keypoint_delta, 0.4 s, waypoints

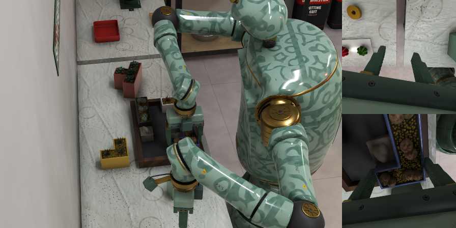R 45 1127 1157, 0 100 0, 99 0 16, 90. L 34 1018 773, 0 100 0, 6 0 100, 51. Base. Camera 1191, 0 66 75, 100 0 0

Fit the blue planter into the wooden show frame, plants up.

R500510500513500502485500498 L500500500 B500500500
